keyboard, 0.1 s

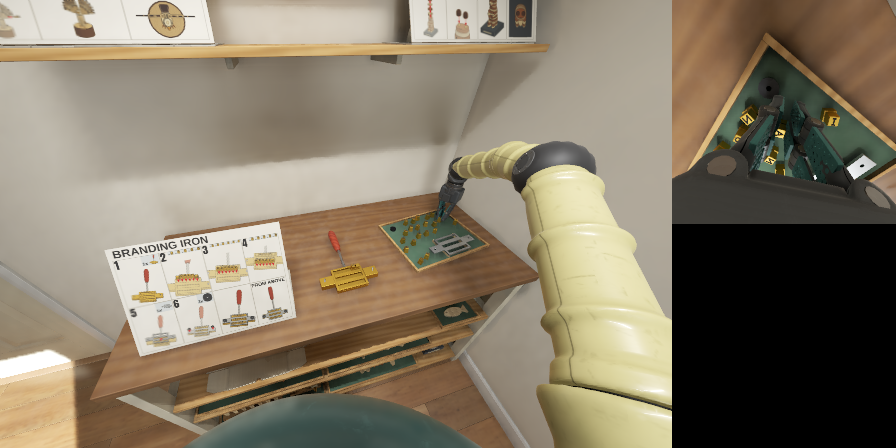R 492 627 821, -1 100 -1, 67 0 -74, 12. Base. Camera 665, 0 64 77, 100 0 0

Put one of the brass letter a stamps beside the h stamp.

> a1 r9 x12
